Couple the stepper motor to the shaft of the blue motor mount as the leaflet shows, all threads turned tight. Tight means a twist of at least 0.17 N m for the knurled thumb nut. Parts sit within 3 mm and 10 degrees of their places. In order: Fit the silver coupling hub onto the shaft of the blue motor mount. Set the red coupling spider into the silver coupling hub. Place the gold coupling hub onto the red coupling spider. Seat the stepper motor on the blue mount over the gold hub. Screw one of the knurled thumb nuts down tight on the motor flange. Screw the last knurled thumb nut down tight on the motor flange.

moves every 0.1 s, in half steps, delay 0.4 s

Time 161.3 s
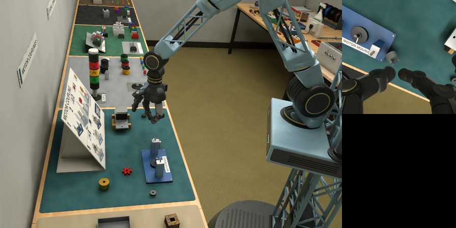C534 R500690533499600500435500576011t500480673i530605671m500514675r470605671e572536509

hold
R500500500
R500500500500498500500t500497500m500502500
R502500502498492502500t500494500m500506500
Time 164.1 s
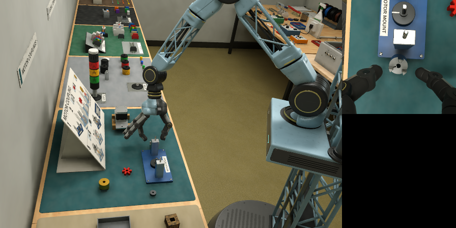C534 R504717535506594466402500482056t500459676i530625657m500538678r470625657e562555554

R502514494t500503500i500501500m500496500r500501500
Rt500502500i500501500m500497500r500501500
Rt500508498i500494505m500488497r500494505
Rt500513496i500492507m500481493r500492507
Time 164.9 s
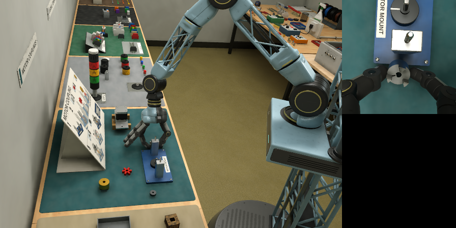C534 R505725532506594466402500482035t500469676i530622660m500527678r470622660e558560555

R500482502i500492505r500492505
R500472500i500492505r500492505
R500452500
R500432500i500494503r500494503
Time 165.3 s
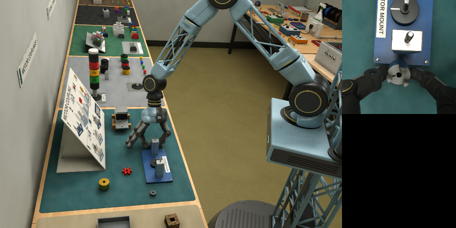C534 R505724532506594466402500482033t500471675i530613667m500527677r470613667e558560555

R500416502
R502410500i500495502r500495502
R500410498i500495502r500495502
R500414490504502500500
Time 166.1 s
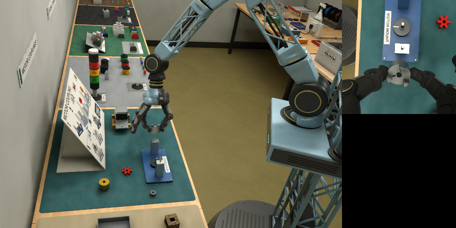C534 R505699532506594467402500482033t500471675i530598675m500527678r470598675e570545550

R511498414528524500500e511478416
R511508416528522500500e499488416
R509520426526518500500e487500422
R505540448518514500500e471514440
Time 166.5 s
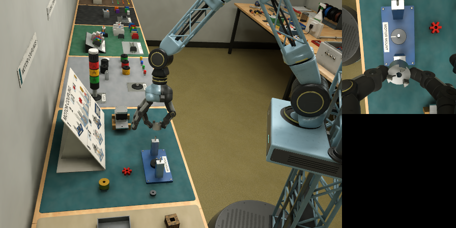C534 R506690521501598479400500493033t500471675i530595676m500527678r470595676e578534535

R506558472510508498500
R504568490
R502568498
R500560500
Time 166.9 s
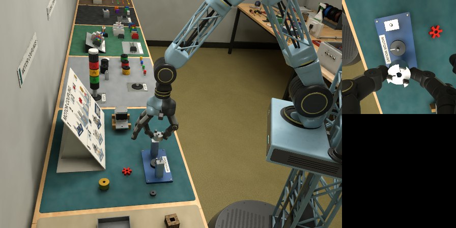C534 R508692506499600497400500508033t500471675i530595676m500527678r470595676e578531519

R500548502
R500532500
R500518500
hold
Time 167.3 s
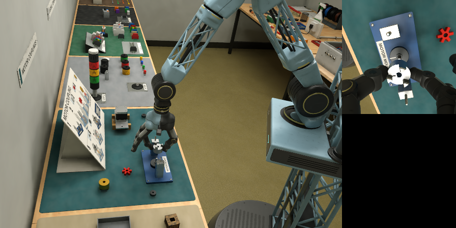C534 R509706503501600500401501510033t500471675i530595676m500527678r470595676e569538513

hold
hold
R502500500
hold
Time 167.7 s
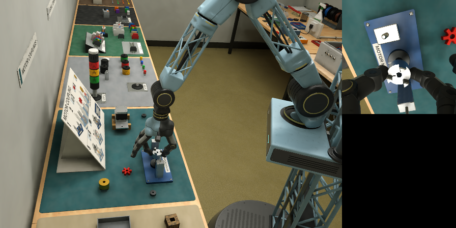C534 R508712503501600500401501510033t500471675i530595676m500527678r470595676e563542513

R500502500
R500504498500498500500
R500508496
R500510498500498500500
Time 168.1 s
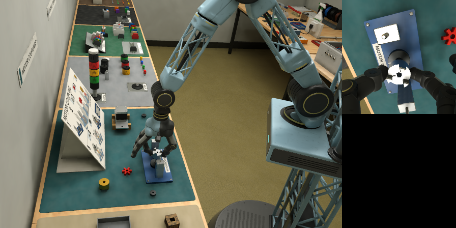C534 R509712503500600500400500510033t500471675i530595676m500527678r470595676e563543513

R500510500
R502510500
R502510500
R500510500
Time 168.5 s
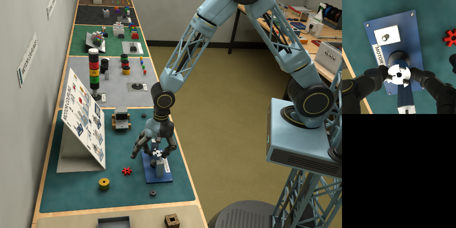C534 R508714503500600500400500509033t500471675i530595676m500527678r470595676e563543513

R500512500
R500510500
R500510500
R500510502
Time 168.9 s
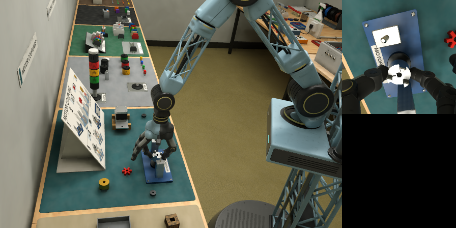C534 R509716503500600500400500509033t500471675i530595676m500527678r470595676e561545512

R500510502
R500510500
R500510500
R500510500
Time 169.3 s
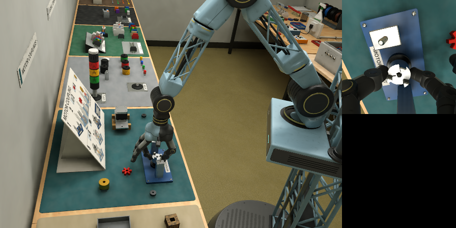C534 R509718503500600500400500509033t500471675i530595676m500527678r470595676e560546512

R500500500
hold
hold
hold
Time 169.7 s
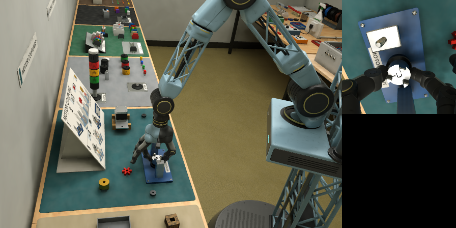C534 R508720503500600500400500509033t500471675i530595676m500527677r470595676e558547512

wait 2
R502500502t500510497m500484495
R502498502t500503499m500494499
Rt500499500m500501500
hold
R500500500t500499500
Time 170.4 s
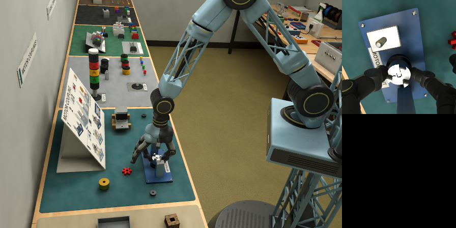C534 R508720503500600500400500509033t500471675i530595676m500527677r470595676e558547512

Rt500499500m500500499
Rt500497500m500502500
R500498500t500492500i500510495m500507500r500510495
R500488500t500489500i500517491m500511500r500517491
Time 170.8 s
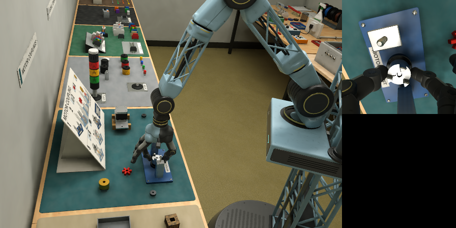C534 R509719503500600500400500509037t500469676i530595676m500529678r470595676e559547512

R498476500t500492500i500520488m500509500r500520488
R494456504500504502500i500516489r500516489
R484442508496508502500i500513490r500513490
R462442517492520502500i500510492r500510492
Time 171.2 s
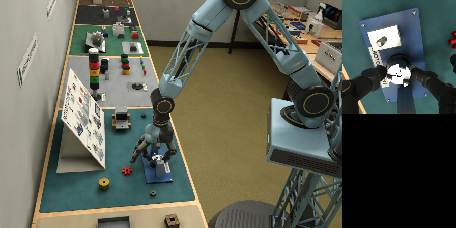C534 R509719503500600500400500509044t500465676i530599674m500532678r470599674e559547512

R438458523486534502500
R418478513480552504500
R408494498474562508500i500502498
R414506471474566512500i500501499r500501499
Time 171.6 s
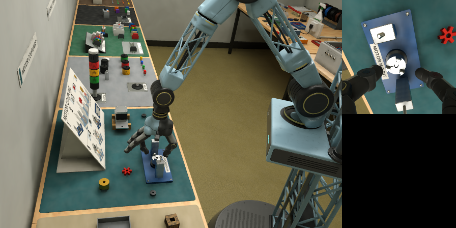C534 R506710504499600498401499513057t500459676i530619661m500539678r470619661e564542514

R425518451478562514500
R445536439484552514500
R465550443488538512500
R483556462492522510500
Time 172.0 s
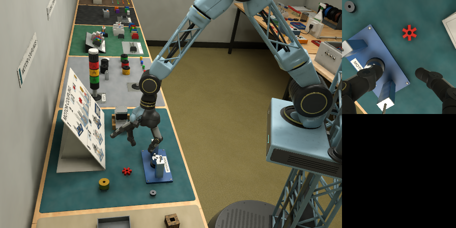C534 R490706505492599486412500548058t500459676i530624657m500540678r470624658e563544523

R494550482496510506500
R500536494
R500522498
R502510500
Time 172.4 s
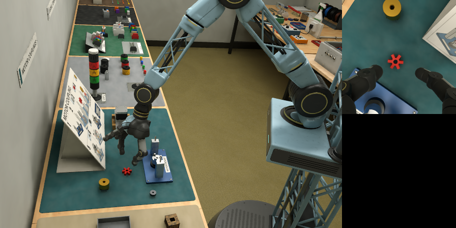C534 R479713494479596480433501574058t500459676i530624657m500540678r470624657e557550522

hold
hold
hold
Rt500501500m500499500
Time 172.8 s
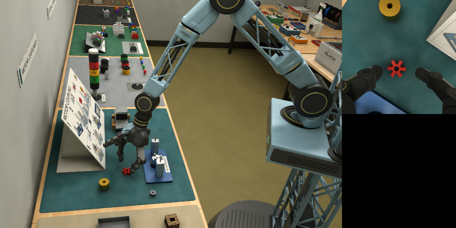C534 R479720492477595479434500575058t500459676i530624657m500540678r470624657e552555523

R500502498t500504500m500496500
R500504496
R502506494t500502500m500498500
R502506494t500506499i500496503m500491498r500496503
R502508496t500500501i500501500m500500501r500501500
R500510500t500506499i500498502m500492499r500498502
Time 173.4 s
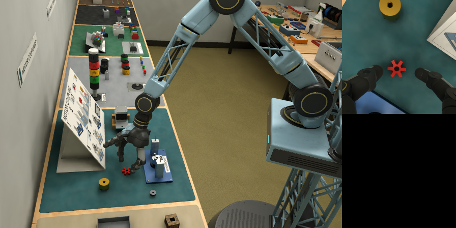C534 R479720492477595479434500575055t500460676i530624657m500538678r470624657e552556523

R500512500t500499500i500503498m500502501r500503498
R500510500t500499500
R500510500
R500512500
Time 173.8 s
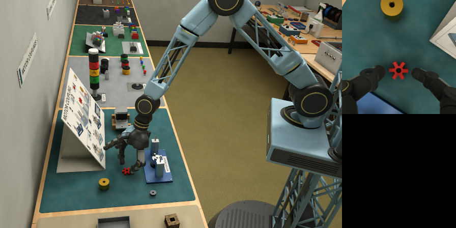C534 R479722491477595480434500575047t500464676i530623658m500533677r470623658e551557522

R500512500m500501500
R500512500
R500510500
R502510502
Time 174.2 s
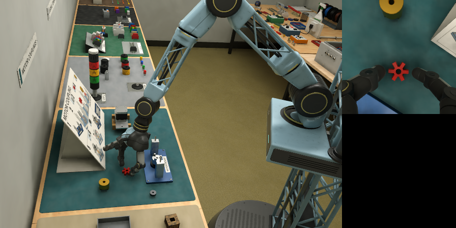C534 R479724491477595479434500575047t500463676i530625657m500534678r470625657e550558523

R500500500
hold
Rm500501501
hold
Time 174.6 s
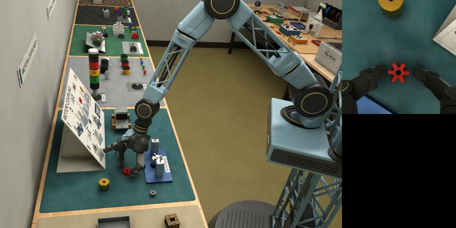C534 R479726491477595479434500575048t500463676i530625657m500534678r470625657e548560523

hold
hold
R502502500t500501500m500499500
Rt500504500m500495500
Rt500505500
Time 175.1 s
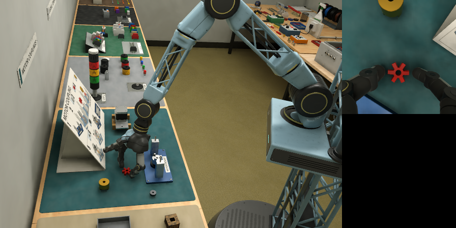C534 R479726491477595480434500575048t500463676i530625657m500534678r470625657e548560523

hold
Rt500505500m500495500
Rt500504500m500495500
Rt500504500
R500500500t500501500m500497499
R500492500t500505499i500497502m500492498r500497502
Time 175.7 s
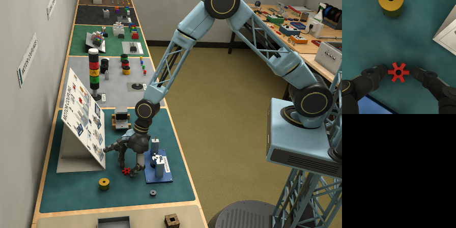C534 R479726491476595480434500575042t500466676i530625657m500531678r470625657e548560523

R500478500t500508498i500493506m500487496r500493506
R500454500t500506498i500493506m500490497r500493506
R502434502500498500500t500505499i500492506m500495499r500492506
R512420506500494500500i500492506r500492506
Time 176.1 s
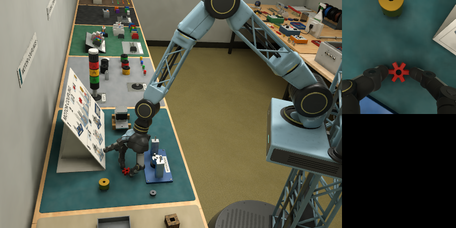C534 R479726491477595480434500575036t500469676i530625657m500528678r470625657e549560523

R526416512500486500500i500492506r500492506
R548422521500476500500i500492505m500493498r500492505
R571434531500464498500t500506499i500492505m500491498r500492505
R589456538500456498500t500507498i500493504m500490497r500493504e561458559
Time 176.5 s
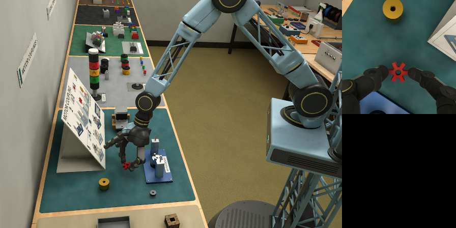C534 R479716491477595479434500575034t500470676i530616664m500526678r470616664e553554522

R595478540498452498500t500508498i500492505m500489497r500492505e551472563
R587506535498456498500t500509497i500492504m500487496r500492504
R567526529498466498500m500486495
R542542517500478498500t500509497i500496502r500496502
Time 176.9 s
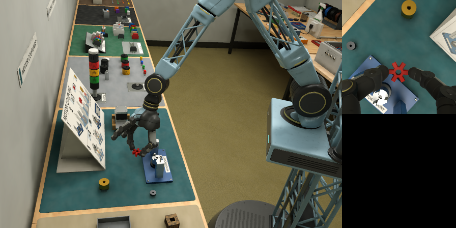C534 R491701496481595476421499561034t500470676i530607670m500527678r470607670e566542528

R522544510500488500500t500510497i500496502m500485495r500496502
R510534504t500509498m500488497
R504522502t500506499m500493499
Rt500505499i500501499m500494499r500501499
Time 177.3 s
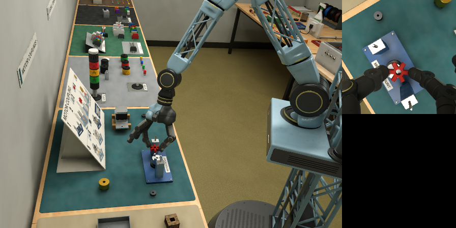C534 R507703503488595471407500537032t500471676i530598675m500526678r470598675e573539540

Rt500498501i500520489m500506502r500520488
Ri500519489r500520489
Ri500520488r500516490
Ri500512491r500515488
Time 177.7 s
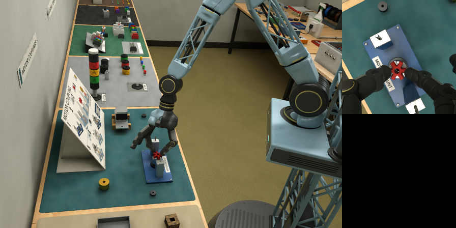C534 R509709503489595471406500534020t500475675i530595676m500519676r470595676e570543544

Ri500511491r500507494
Rt500502500m500498500r500510491
Rt500504500m500495500r500508493
hold
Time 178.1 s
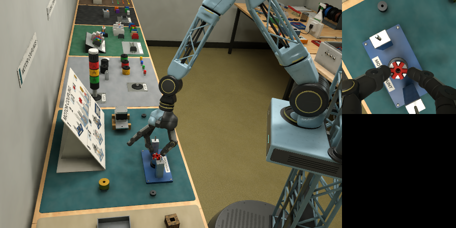C534 R508709503489595471406500534029t500473676i530615665m500525678r470615665e569543544

Rt500504500i500503497m500495500
Rt500504500m500495500
Rt500504500
Rt500502500i500503497m500497499r500503497
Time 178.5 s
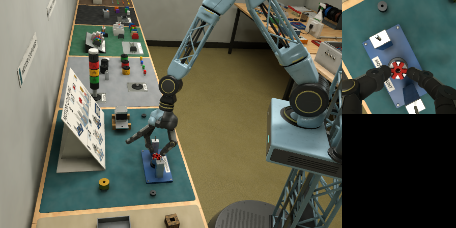C534 R508709503489595471406500534025t500475676i530621660m500523678r470620662e569543544

Rt500499500m500499500
Rt500499500i500504496
R502504500t500503499i500503497m500495498r500503497
R502508500t500507498i500499500m500489496r500499500
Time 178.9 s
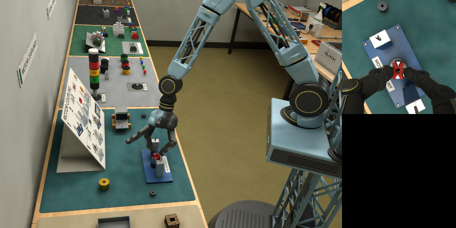C534 R508709503489595471406500534015t500479676i530621660m500517678r470621660e569543544

R502510500t500510497i500495504m500486495r500495504
R502508500t500500501i500506495m500504502r500506495
R502508500i500511491r500511491
R500508500i500511491r500511491
R500508500i500505496r500504496
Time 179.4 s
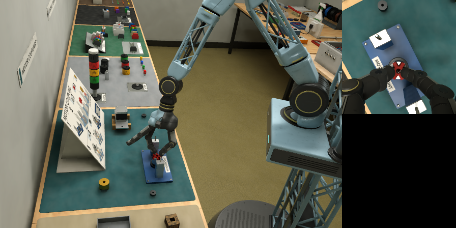C534 R509710503489595471406500534009t500481675i530619662m500513676r470619662e569544544

R500508500
R500498500m500504501r500501499
R500498500m500504502r500502498
Ri500502498m500504502
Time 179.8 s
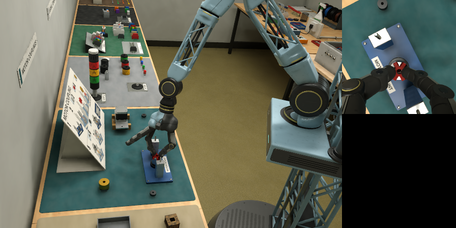C534 R509712503489595471406500534009t500482676i530624658m500514677r470625657e568545545

Rm500501501r500503497
Rr500504496
hold
R500496500t500496500m500504500
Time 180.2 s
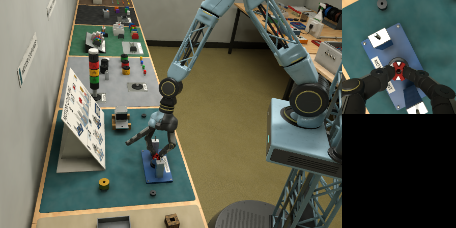C534 R509712503489595471406499534012t500481676i530623659m500517678r470622659e568545545

R498486498500498498500t500493500m500509500
R490468492504492498500t500490500m500512500r500505496
R476446482508484498500t500488500m500511500
R455434469516472496500t500488500m500511500r500503497e509470426
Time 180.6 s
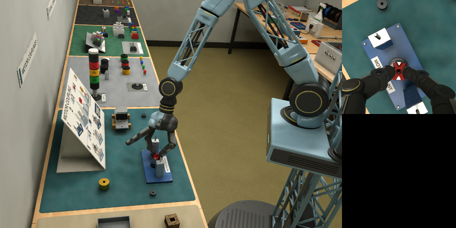C534 R509711503489595471406499534013t500481676i530623659m500517678r470622660e568545545

R435432455522458496500t500487500m500510500e493486424
R421450447526452496500t500487500m500511500e475504420
R417470441528450498500e459522417
R415490437526454500500m500505500
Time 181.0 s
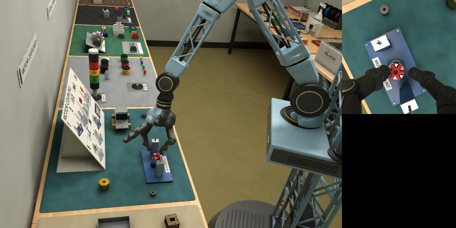C534 R506704501492596474404500527035t500471676i530623659m500529678r470625657e570541539

R411506438522462502500
R409524438516472504500
R409544438510484504500m500501500
R413558437
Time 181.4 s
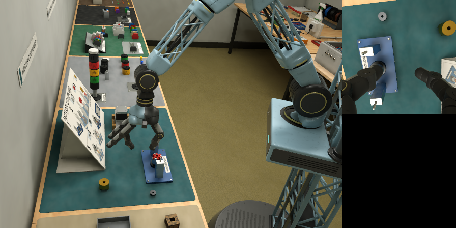C534 R492695492500599488400500498057t500459676i530623659m500539678r470625656e566541524

R421568445
R435568457500500502500
R453560469
R472546478
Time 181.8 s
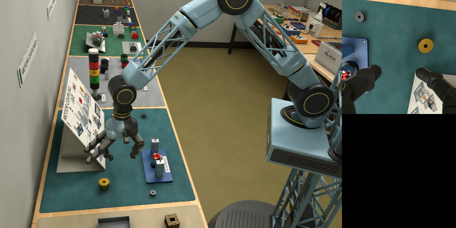C534 R472700478501600500403501476061t500457676i530623659m500541678r470625656e554553510

R488530492
R496516498
hold
R500502500
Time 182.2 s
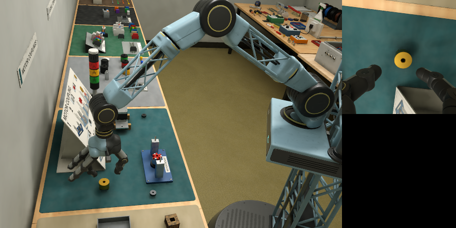C534 R460712469501600501403501476062t500457676i530623659m500541678r470625656e542569503

hold
hold
R502510500t500503500i500502498m500497500
R502520498t500506500m500494500
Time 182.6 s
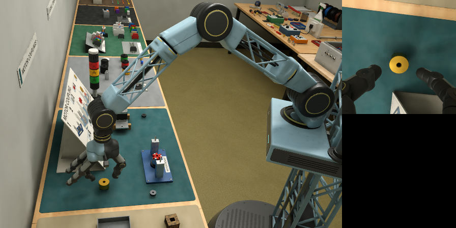C534 R459716468500600500403500476062t500457676i530623659m500541678r470625656e540572502

R502534496t500510500m500490500
R500538494t500512500m500489500
R500532496t500505500m500497500
R500520500t500505499i500501499m500493499r500498502
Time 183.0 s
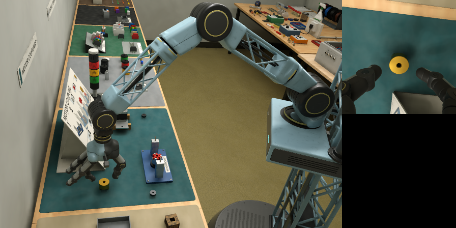C534 R459717468500600500403500476060t500457676i530623659m500540678r470625656e540572502

R500508502t500501500i500502498m500498500r500500501
Rt500505500m500495500
Rt500503499m500496499r500499500
Rt500508498i500500499m500489497r500496503
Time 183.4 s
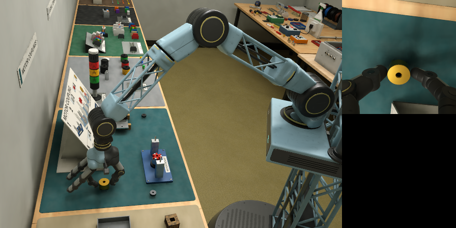C534 R459724467500600500403500476041t500467676i530622659m500531678r470625656e538577500

Rt500512496i500496503m500481493r500494505
Rt500512496i500493506m500480493r500493506
R500498500t500514496i500494505m500480493r500494505
R502488500i500495503r500495504
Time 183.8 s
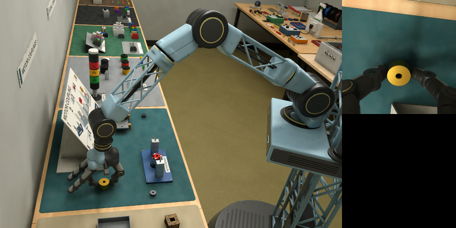C534 R459724468500600500403500476037t500469676i530621660m500529678r470624658e537577500

R506474504i500496503r500495503
R518448514i500497502r500497502
R536426527
R563412543r500496503
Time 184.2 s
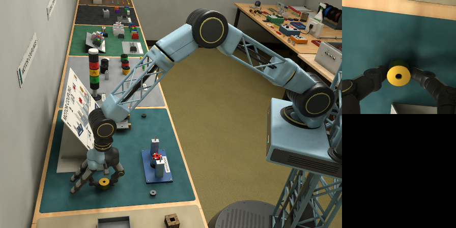C534 R459724468500600500403500476034t500470675i530613666m500527677r470614666e537578500

R585412559
R599424570500506498500i500499501r500498501e577400551
R607440576500514498500i500498501r500501499
R611464578500526498500
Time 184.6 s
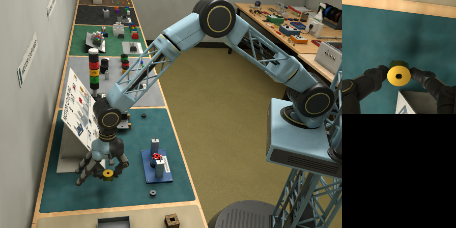C534 R464713471500600500403500476033t500471675i530608670m500527677r470609670e542569503

R611484576500538498500i500500499
R603508572500546498500
R591524566500546498500
R571538551500538496500
